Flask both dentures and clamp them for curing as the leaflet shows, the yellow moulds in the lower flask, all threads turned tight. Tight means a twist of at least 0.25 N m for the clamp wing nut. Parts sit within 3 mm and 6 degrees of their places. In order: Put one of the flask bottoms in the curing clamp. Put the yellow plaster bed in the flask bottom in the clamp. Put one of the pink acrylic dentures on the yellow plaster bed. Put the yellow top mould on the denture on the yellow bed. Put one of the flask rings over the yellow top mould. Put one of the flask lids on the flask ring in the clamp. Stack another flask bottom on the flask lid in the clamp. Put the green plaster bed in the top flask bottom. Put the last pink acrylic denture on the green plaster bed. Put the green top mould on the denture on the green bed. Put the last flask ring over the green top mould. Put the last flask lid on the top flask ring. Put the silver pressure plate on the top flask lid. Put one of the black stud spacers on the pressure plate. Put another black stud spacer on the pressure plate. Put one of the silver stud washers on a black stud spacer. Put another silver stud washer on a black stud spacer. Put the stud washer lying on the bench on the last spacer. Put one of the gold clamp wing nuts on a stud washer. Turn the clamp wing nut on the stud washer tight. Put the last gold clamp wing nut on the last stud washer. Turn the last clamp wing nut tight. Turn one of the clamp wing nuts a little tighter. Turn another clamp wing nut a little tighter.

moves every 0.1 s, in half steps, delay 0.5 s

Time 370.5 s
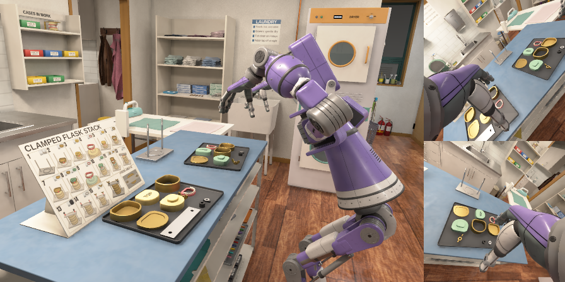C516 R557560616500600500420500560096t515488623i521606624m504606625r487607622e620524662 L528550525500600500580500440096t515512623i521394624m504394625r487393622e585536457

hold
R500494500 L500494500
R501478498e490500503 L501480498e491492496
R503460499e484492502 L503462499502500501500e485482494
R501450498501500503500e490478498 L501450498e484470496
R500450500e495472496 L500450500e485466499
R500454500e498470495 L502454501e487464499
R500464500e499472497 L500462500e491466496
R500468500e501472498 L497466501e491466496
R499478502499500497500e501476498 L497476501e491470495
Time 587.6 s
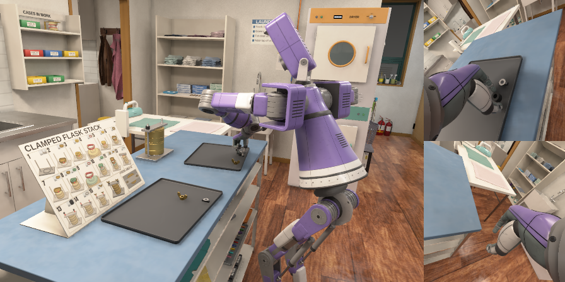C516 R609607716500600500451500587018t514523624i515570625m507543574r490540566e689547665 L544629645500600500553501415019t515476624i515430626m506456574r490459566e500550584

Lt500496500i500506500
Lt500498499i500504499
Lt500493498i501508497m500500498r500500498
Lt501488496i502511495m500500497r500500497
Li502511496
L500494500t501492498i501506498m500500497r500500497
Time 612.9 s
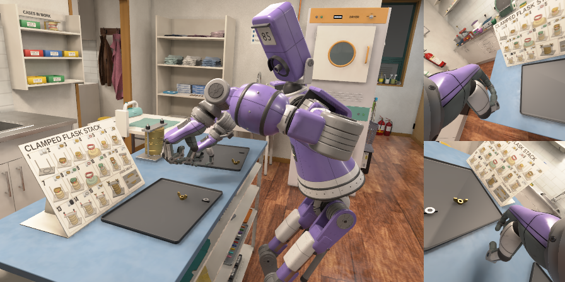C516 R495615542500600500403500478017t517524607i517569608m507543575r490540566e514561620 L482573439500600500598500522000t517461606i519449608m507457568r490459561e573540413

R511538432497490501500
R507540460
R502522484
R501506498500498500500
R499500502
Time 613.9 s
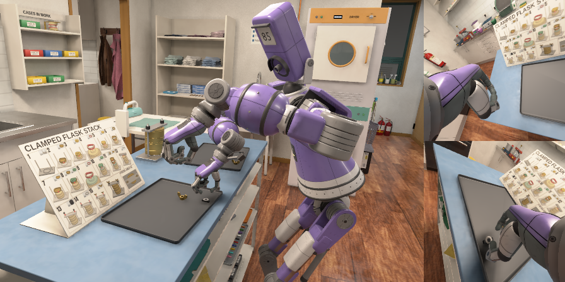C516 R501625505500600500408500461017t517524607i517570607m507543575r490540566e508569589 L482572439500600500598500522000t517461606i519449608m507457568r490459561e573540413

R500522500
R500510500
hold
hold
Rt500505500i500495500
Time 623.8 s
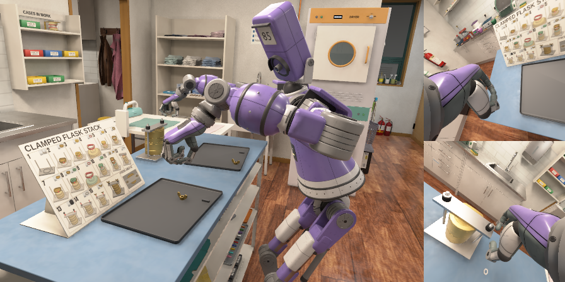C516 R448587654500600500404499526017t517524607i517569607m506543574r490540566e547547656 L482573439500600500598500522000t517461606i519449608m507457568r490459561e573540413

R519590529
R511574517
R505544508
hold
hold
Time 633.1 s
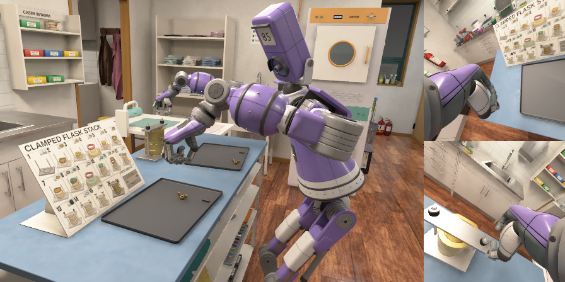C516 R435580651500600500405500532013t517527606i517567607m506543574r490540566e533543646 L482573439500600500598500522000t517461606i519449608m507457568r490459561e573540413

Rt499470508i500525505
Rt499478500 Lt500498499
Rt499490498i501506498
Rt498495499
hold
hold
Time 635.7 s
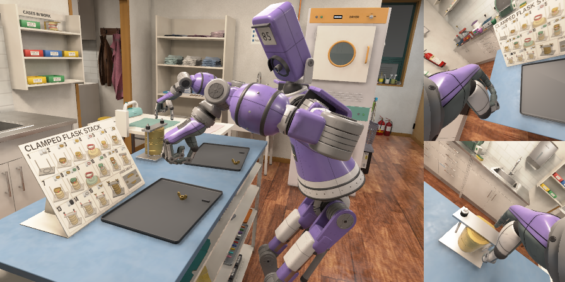C516 R441581630499600501402499521047t515505625i515590626m506543574r490540566e536544649 L482573439500600500598500522000t517461606i519449608m507457568r490459561e573540413

R529528404498484499500t500501500i500495500
R529530404498484499500t501507498i501490498m500500499r500500499e476508480
R529532404500482500500t500501500i500497500m500500501r500500501e471506474
R528530406500484500500t500504499i500496499m500500501r500500501e470510471
R529532404498484499500t501514497i502487497m500500498r500500498e465514463
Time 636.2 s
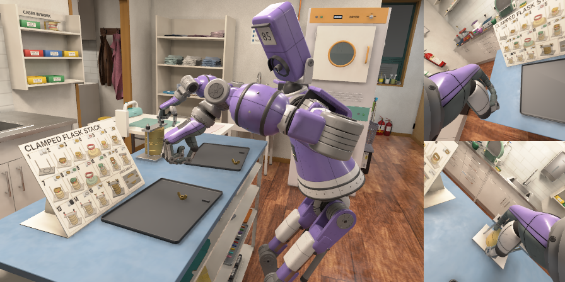C516 R450584602500600501400499505025t515520625i515576626m506543574r490540566e533545647 L482573439500600500598500522000t517461606i519449608m507457568r490459561e573540413

R529534404498482499500t500501500i500499500m500501500r500500499e466518461
R529534402500482500500t501509498i501491498m500500498r500500498e462518453
R529532404500484500500t499494502i498507502m500500501r500500501e462518449
R529532404500484500500m500500501e463518445
R529532402500482500500e465520441
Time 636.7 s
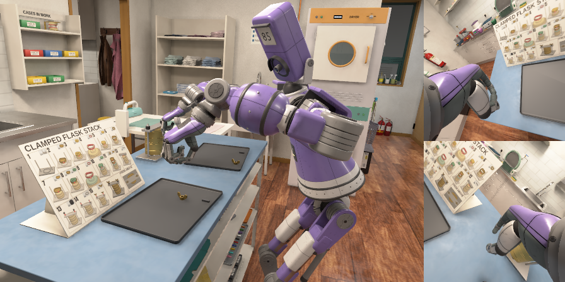C516 R458593575500600500401500489015t515525624i516567625m506543574r490540566e525548639 L482572439500600500598500522000t517461606i519449608m507457568r490459561e573540413

R529532402498484499500r500500501e468522438
R529532404498484499500e471522435
R529532404500484500500t500499500e473522432
R530532406500484500500e477522427
R530534406500484500500e483524427
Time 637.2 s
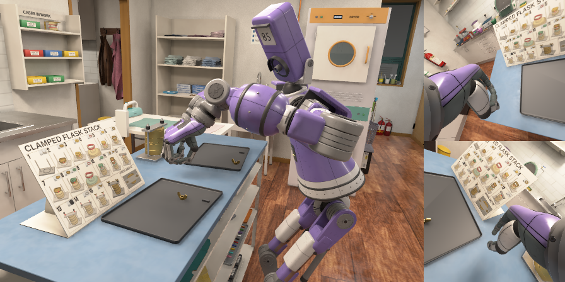C516 R466602548500600500404500473012t515528624i515566625m506544574r490540565e515553624 L482572439500600500598500522000t517461606i519449608m507457568r490459561e573540413

R526538409499484502500e487524428
R520548433499488502500
R515552456500492500500
R506532479498496499500
R501512496
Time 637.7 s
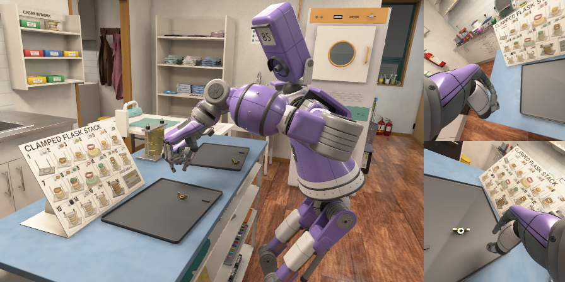C516 R475611521500600500409501458014t515526625i515567625m506544574r490540566e508559604 L482572439500600500598500522000t517461606i519449608m507457568r490459561e573540413

hold
hold
R498516499
R498532499
R498534499
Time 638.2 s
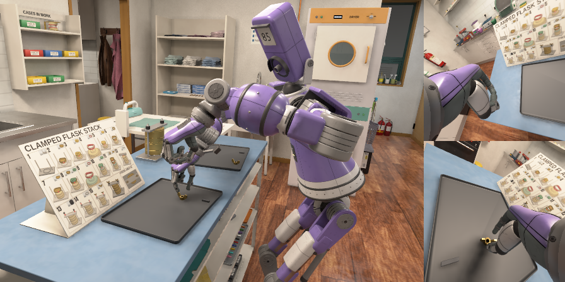C516 R479621508500600500413500451015t515526625i515567625m506544574r490540566e508565595 L482572439500600500598500522000t517461606i519449608m507457568r490459561e573540413

R500528500
R500516500
R500504500
hold
Ri500501500
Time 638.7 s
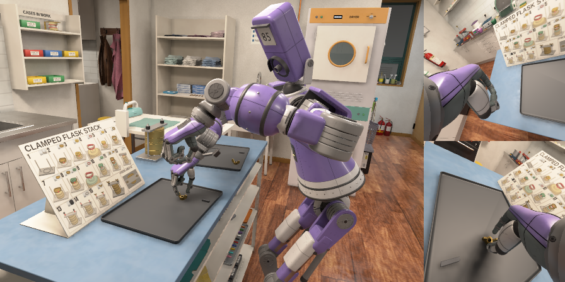C516 R479626508500600500413500451015t515526625i515567625m506544574r490540566e508568595 L482573439500600500598500522000t517461606i519449608m507457568r490459561e573540413

Rt500504500i500497500
Rt500506500i500495500
hold
Rt500505500i500494500
Rt500505500i501495500
Rt500501500i501494500
Rt501505498i501494498r500500499
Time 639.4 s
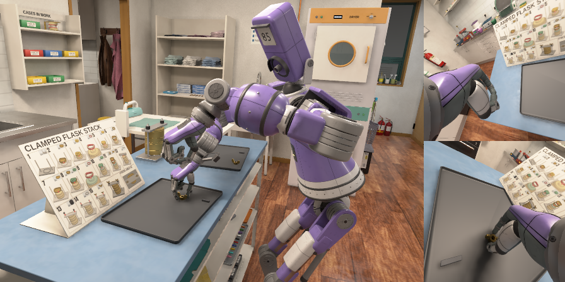C516 R479629508500600500413500451011t515529625i515565626m506544574r490540566e509570595 L482573439500600500598500522000t517461606i519449608m507457568r490459561e573540413

Rt501511496i501490496m500500497r500500497
R499496502t502517495i502487495
R499468504t501515495m500500497r500500497e493476506
R494438510i502486495m500500497r500500497e490458515
R479432539m500500497r500500497e496456539
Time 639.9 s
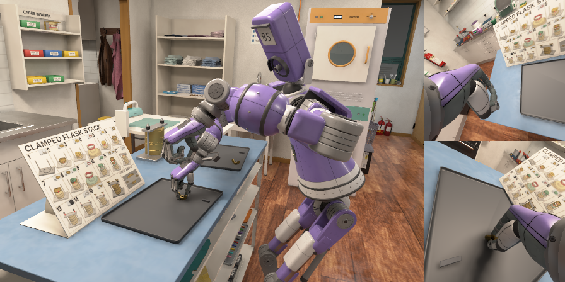C516 R478629508500600500413500451006t515531625i516560626m506544574r490540566e509570595 L482573439500600500598500522000t517461606i519449608m507457568r490459561e573540413

R463438567500502500500m500500497r500500497e504460562
R457446584500504500500e509462572
R455450590m500500497r500501497
R456452586500502500500
R453448589500504500500
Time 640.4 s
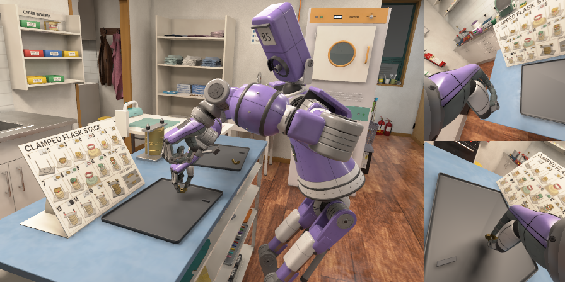C516 R476618512500600500413500451004t515533624i515560625m506544570r490540561e508563599 L482573439500600500598500522000t517461606i519449608m507457568r490459561e573540413

R454452587t502514496m500500497r500501499
R454452587500504500500e524466550
R456452586
R455452588501504498500m500501498r499501499
R453452589
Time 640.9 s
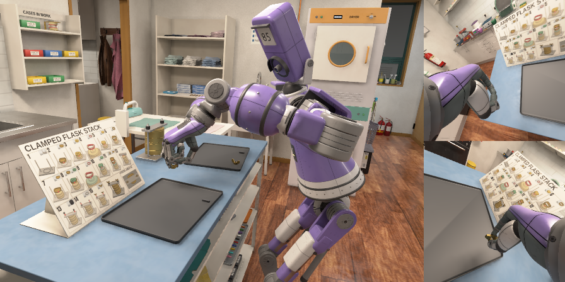C516 R464604536500600500411500454004t515533624i515560625m507544566r490541557e512554619 L482572439500600500598500522000t517461606i519449608m507457568r490459561e573540413

R453450589502504501500
R455452588
R456454586500504500500
R452456591e510478513
R452462591500502500500
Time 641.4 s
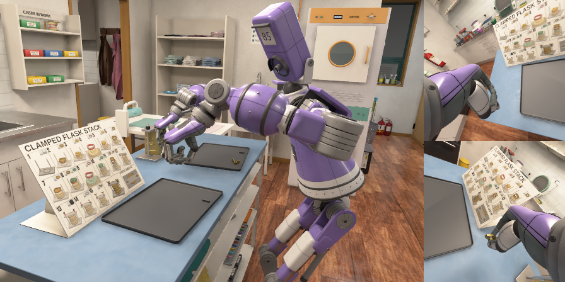C516 R451591560500600500410500457005t515533624i516560625m507545563r489543556e518547631 L482573439500600500598500522000t517461606i519449608m507457568r490459561e573540413

R451472595502504501500
R451484595502504501500
R451496595500504500500
R451508595
R460520577502502501500
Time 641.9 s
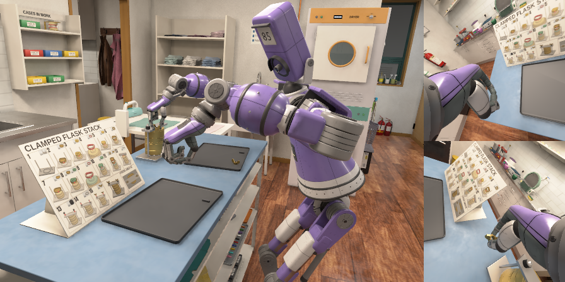C516 R438578585500600500409500459005t515533624i516560625m507545562r489543556e522542635 L482572439500600500598500522000t517461606i519449608m507457568r490459561e573540413

R471526559
R483518532501502503500
hold
hold
hold
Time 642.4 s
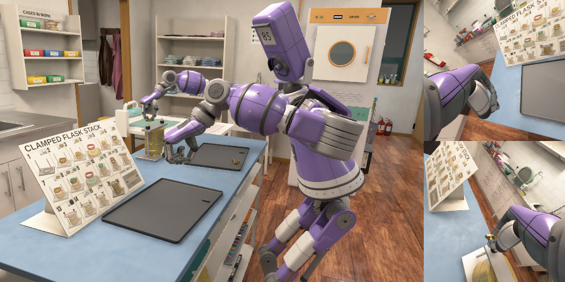C516 R425578610501600500408501462005t515533624i516560625m507545562r489543556e518543630 L482573439500600500598500522000t517461606i519449608m507457568r490459561e573540413

R500504500
R500510500
R500512500
R500510500
R500506500
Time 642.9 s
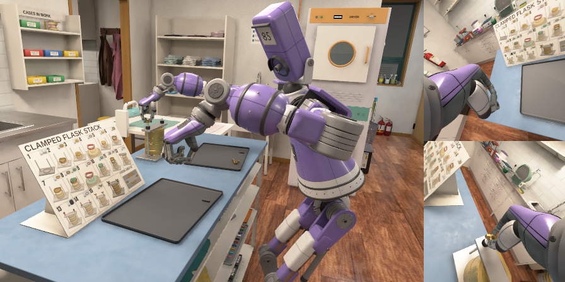C516 R423581614500600500407500463005t515533624i516560625m507545562r489543556e517543629 L482573439500600500598500522000t517461606i519449608m507457568r490459561e573540413

R500502500500506500500
R500502500500536500500e511492517
R500502500500570500500
R500502500500588500500
R500502500498588499500e492480488
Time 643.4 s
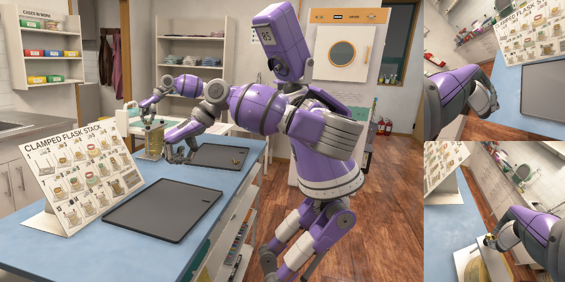C516 R423583614500600500407500463005t515533624i516560625m507545562r489543556e518545629 L482572439500600500598500522000t517461606i519449608m507457568r490459561e573540413

R499500502500558500500
R499500502500522500500
hold
hold
Rt503512497i502489497
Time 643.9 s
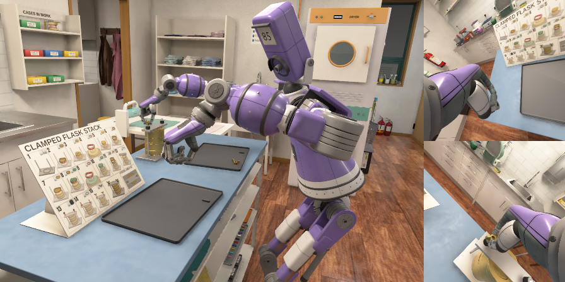C516 R423583614500600500402500522005t514533624i516560625m507545562r489543556e519541631 L482573439500600500598500522000t517461606i519449608m507457568r490459561e573540413

R500502500t501505499i501496499
R502502501t500499500i500501500
Rt500499500
Rt500498500i499501500
Rt500497500i500502500
Rt500495500i500505500m500500501r500500501
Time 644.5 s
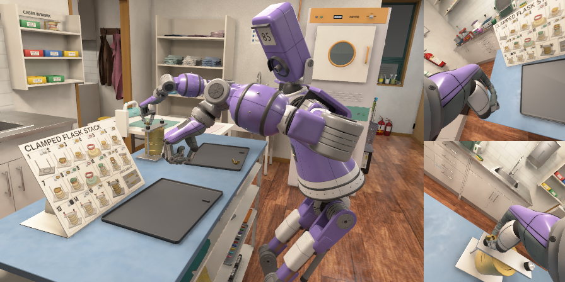C516 R423583614500600500405500531005t514532624i516560625m507545562r489543556e518540630 L482573439500600500598500522000t517461606i519449608m507457568r490459561e573540413

R500500500t501490500i500512500m500499505r500499505
Rt501486500i500515500m500497506r501497506
Rt501483500i500517500m500498507r501498507
Rm500500506r501499505
Rm500501505
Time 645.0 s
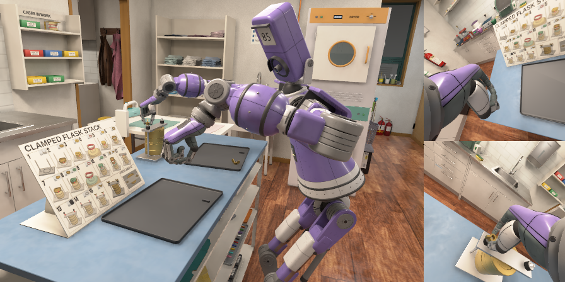C516 R423583614500600500405500531011t514529624i516564626m507545562r489543556e518540630 L482573439500600500598500522000t517461606i519449608m507457568r490459561e573540413

Rr500500502
Rm499500502
hold
R500500500502500505500m500500501
R502500501504500512500
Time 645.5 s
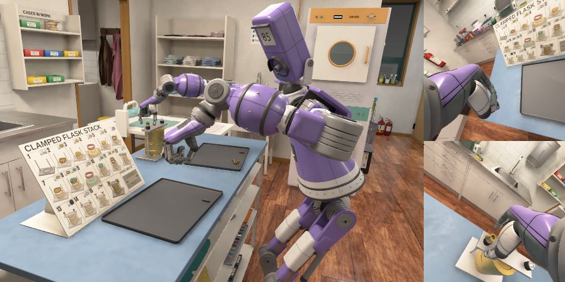C516 R423583614500600500405500531039t515510625i515584626m507543572r490540565e518540630 L482573439500600500598500522000t517461606i519449608m507457568r490459561e573540413

R504502501503502514500
R504502500504502512500
R504504500506502513500
R507504498506500513500
R509504499504500512500
R510504497503502514500
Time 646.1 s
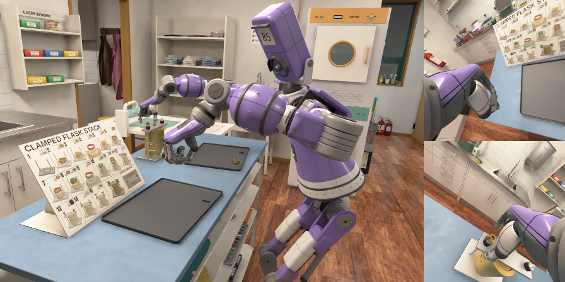C516 R423583614494600502405494531040t515509625i515585626m506544574r490540566e520541633 L482573439500600500598500522000t517461606i519449608m507457568r490459561e573540413

R514506497505502515500
R519506495506500513500
R514504497502500507500
R504502500
R498500499500500500500
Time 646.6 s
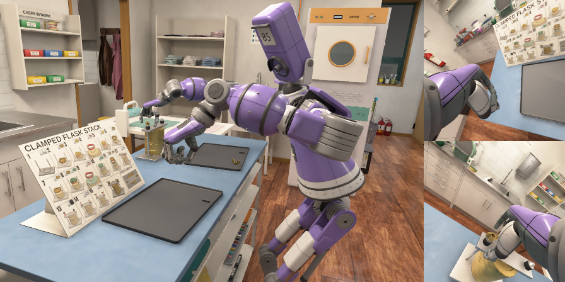C516 R424584614482598506407481532040t515509625i515585626m506544574r490540566e524543638 L482573439500600500598500522000t517461606i519449608m507457568r490459561e573540413

hold
R502500501
R513500511
R526500523
R537500514e530494527
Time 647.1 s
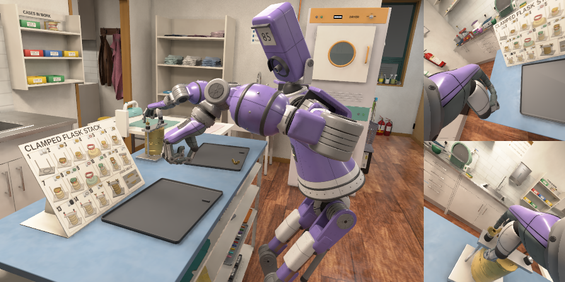C516 R427585613474596509409473532040t515509625i515585626m506544574r490540566e527544641 L482572439500600500598500522000t517461606i519449608m507457568r490459561e573540413

R544500498e527494523
R536500478i499497500e513498511
R525502463i499495500e500500500
R505500455e482498485
R486502454i500494500
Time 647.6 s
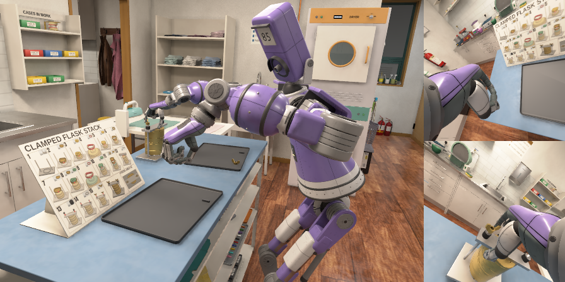C516 R431585616474596509409472531041t515509625i516586626m506544574r490540566e531544645 L482573439500600500598500522000t517461606i519449608m507457568r490459561e573540413

R468502466i501496500
R455500483
R455502504i502500500
R463504524i502502500
R478502541i501503500
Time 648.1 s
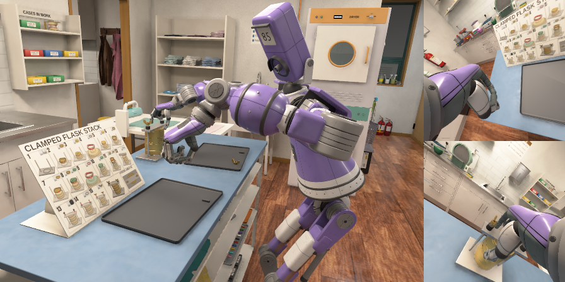C516 R437585609474596509409472532040t515509625i514585625m506544574r490540566e530544644 L482572439500600500598500522000t517461606i519449608m507457568r490459561e573540413

R495500547i500505500
R518500543i499505500
R534500534i499505500e535494533
R544500515i499503500
R546500496i498501500
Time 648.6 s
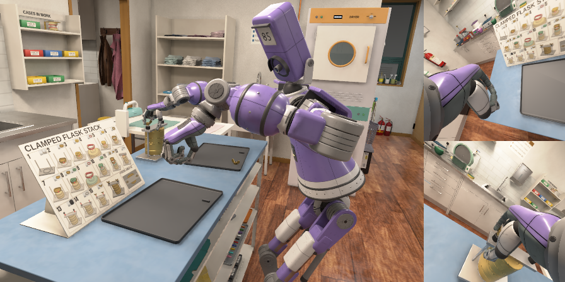C516 R427585608474596509409473531037t515509625i516580625m506544574r490540566e525545639 L482573439500600500598500522000t517461606i519449608m507457568r490459561e573540413

R535502475i498498500
R522500459i499496500
R501500453i500495501
R481500456i501494501
R465500469i502494501
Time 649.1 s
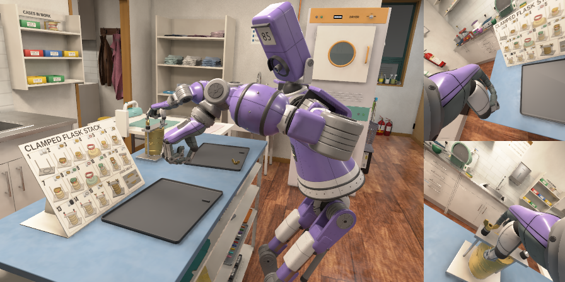C516 R434585616474596509409472531042t515509625i516588625m506544574r490540566e533544646 L482573439500600500598500522000t517461606i519449608m507457568r490459561e573540413

R456500485e470494471
R456502509
R463500529i502502500
R480500541
R499502547i500506499
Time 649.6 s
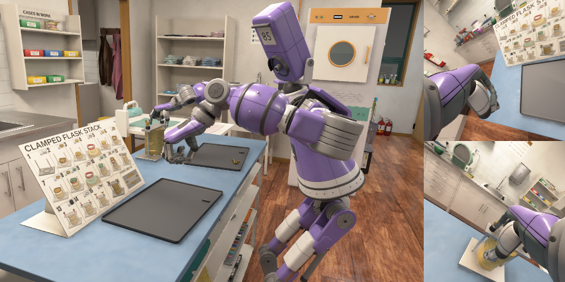C516 R435586607474596509409473532039t515509625i513583626m506544574r490540566e528545642 L482572439500600500598500522000t517461606i519449608m507457568r490459561e573540413

R521502540i499506499
R536500533i498506499
R544500513
R546500492i498500500
R535500471i499497500e510494508
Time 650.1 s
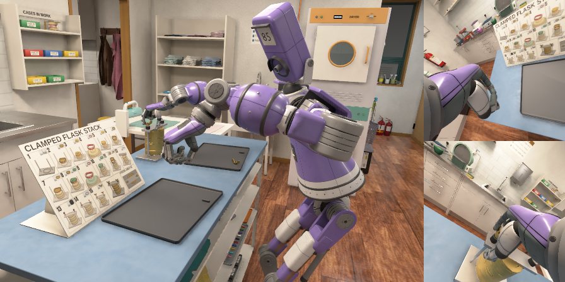C516 R426586611474596509409473531037t515509625i517580626m506544574r490540566e526544641 L482573439500600500598500522000t517461606i519449608m507457568r490459561e573540413

R518500458e492492493
R496500454i500494501
R479500455i501494501
R464502471i502494501
R454502491
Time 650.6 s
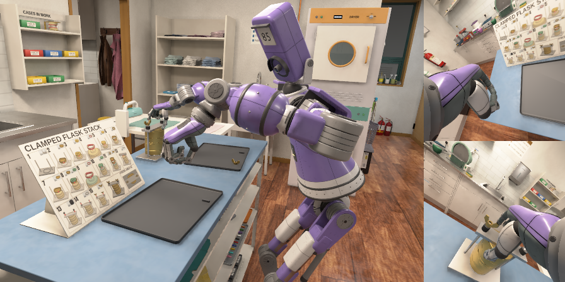C516 R436586615474596509409472532043t515509625i515590625m506544574r490540566e533544647 L482573439500600500598500522000t517461606i519449608m507457568r490459561e573540413

R458502514
R466502532i501502500
R483502543i500504500
R504500546i500506500
R525500540i499506500
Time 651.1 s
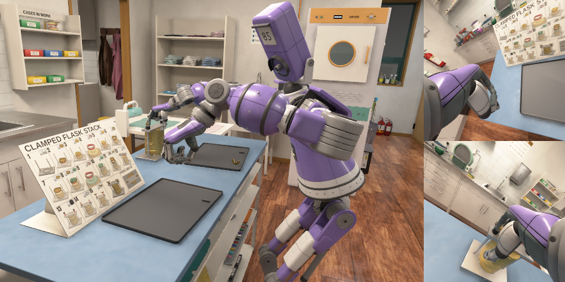C516 R432586605474596509409473532038t515509625i514581625m506544574r490540566e526544640 L482573439500600500598500522000t517461606i519449608m507457568r490459561e573540413

R539502528i499505500e535494533
R544502508
R546500488
R532500467i499497500
R515500456i499495500
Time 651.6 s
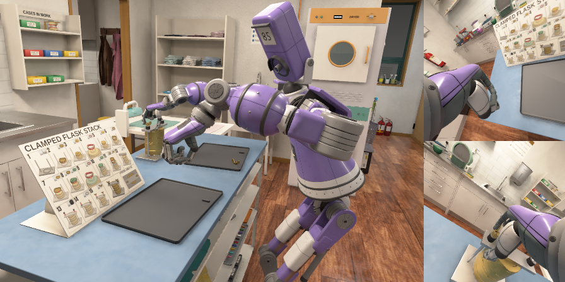C516 R427586614474596509409473531039t515509625i516583626m506544574r490540566e528545643 L482573439500600500598500522000t517461606i519449608m507457568r490459561e573540413

R494500455i500494500
R476500456i501494500
R461500474i501495500
R453502493i502498500e472496472
R458502514i502501500
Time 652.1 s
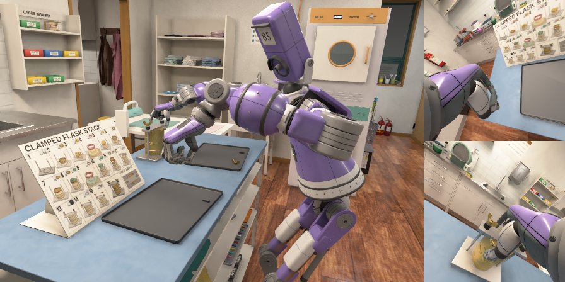C516 R437586612474596509409472532042t515509625i514589625m506544574r490540566e532545646 L482572439500600500598500522000t517461606i519449608m507457568r490459561e573540413

R468502533
R487502544i500504500
R508500546i499505500
R527500536i499506500
R539500521i499505500
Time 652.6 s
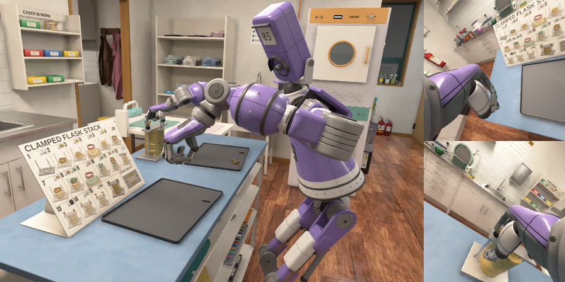C516 R429586606474596509409473532038t515509625i515580625m506544574r490540566e525544639 L482573439500600500598500522000t517461606i519449608m507457568r490459561e573540413

R529500509
R513500505i498498500
Ri498496500
Ri498494500
R504496501t500501500i499498500
